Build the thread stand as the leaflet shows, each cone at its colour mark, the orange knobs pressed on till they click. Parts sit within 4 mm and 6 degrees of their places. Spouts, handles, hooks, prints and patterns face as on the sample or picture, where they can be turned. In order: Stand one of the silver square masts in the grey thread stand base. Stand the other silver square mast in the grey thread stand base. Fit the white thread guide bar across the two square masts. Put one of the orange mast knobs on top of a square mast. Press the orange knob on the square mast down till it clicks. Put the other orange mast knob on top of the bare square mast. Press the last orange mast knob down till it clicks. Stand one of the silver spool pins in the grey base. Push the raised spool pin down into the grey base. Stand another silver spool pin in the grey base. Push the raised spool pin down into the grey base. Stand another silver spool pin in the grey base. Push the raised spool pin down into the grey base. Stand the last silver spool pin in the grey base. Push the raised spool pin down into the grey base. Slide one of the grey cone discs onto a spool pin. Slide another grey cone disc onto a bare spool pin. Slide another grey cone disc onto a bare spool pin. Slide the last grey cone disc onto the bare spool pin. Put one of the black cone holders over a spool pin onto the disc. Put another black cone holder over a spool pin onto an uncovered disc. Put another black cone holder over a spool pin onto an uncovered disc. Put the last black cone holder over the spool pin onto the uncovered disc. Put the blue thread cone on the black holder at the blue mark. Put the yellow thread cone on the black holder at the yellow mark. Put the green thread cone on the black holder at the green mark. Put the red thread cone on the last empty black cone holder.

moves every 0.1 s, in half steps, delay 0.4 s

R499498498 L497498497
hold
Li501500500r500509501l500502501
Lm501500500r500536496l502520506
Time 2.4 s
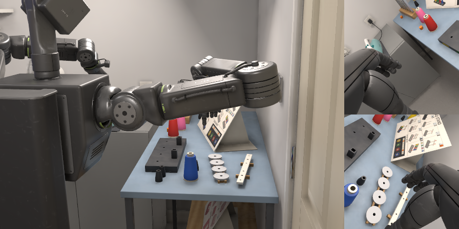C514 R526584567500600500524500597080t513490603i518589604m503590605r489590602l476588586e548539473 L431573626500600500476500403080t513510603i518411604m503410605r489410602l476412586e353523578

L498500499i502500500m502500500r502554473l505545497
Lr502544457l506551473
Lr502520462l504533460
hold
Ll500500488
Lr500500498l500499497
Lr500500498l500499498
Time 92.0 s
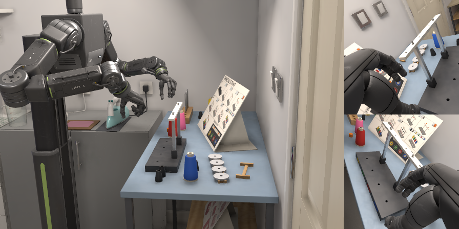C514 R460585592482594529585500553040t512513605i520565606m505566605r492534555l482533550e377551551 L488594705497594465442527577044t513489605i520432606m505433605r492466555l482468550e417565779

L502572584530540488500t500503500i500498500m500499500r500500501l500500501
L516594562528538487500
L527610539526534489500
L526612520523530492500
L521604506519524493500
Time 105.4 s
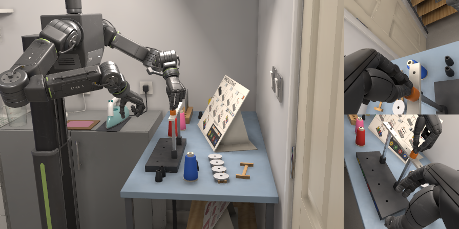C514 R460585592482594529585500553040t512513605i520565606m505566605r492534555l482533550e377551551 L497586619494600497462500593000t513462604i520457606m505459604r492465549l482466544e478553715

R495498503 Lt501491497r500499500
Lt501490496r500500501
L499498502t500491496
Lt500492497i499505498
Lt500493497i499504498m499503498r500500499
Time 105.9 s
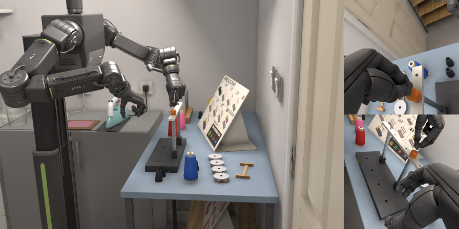C514 R460585592482594529585500553040t512513605i520565606m505566605r492534555l482533550e377551551 L497583620494600498462500593000t513463604i520457606m505459605r492465548l482466544e479552715

Lt500497499i500502499m500501499
Lm499501500r500500501l500500501
Ll500501502
L499498504t500496498r500501502
L499488504
L498476506498500501500m500501499e510484503
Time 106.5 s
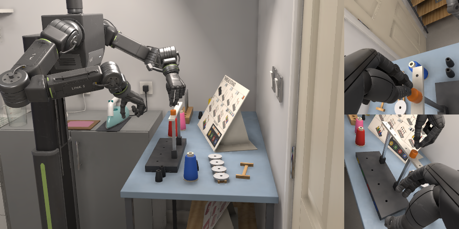C514 R460585592482594529585500553040t512513605i520565606m505566605r492534555l482533550e377551551 L497583620494600498462500593000t513463604i520457605m505458605r492465549l482466544e479552715

L498460516498498501500t500502500i500497501m500496500r500500501l501500501e518464517
L497450532498494501500t500514501i501487501m501485501r500500502l501500503e522456533
L497456563499488502500t500522501i500480500m501479500e515468560
L500472598500480500500t500521500i500483499m501481499r500500502l500500503e503486588
L501492625500474500500i499488499m500489499r500500502
L501510639498468499500m500495500
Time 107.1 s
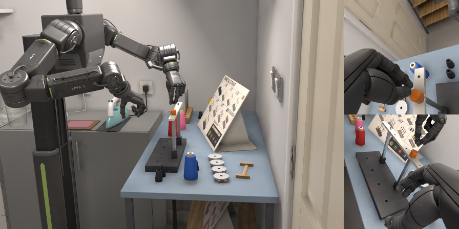C514 R460585592482594529585500553040t512513605i520565606m505566605r492534555l482533550e377551551 L497578621494600497461501592000t513466604i521453606m504454606r492466551l482467547e481548718

L501522646498462501500r500500502
L501530648499458502500
L499536647499454502500
L497540645499452502500
L498540641500450500500
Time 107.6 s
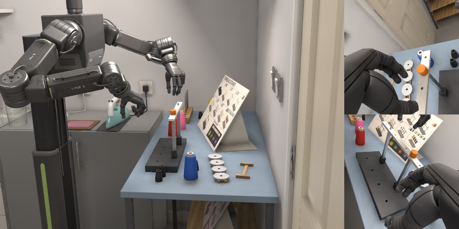C514 R460585592482594529585500553040t512513605i520565606m505566605r492534555l482533550e377551551 L498575642494600495447502585039t513487604i520434605m505435605r492466554l482467550e478548740

L498540636500448500500e426492604
L497538630500448500500
L496538626499450502500
L497536622499450502500
L496536619500450500500
